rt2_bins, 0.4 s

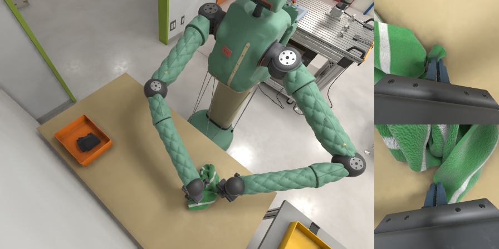R 780 313 815, 0 7 -100, 2 100 7, 4. L 651 424 822, 0 -7 -100, 14 99 -7, 5. Base. Camera 1015 335 1924, -44 -27 -86, -66 74 10

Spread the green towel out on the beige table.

0 128 128 137 128 128 128 241 128 128 136 128 128 128 255 128 128 128
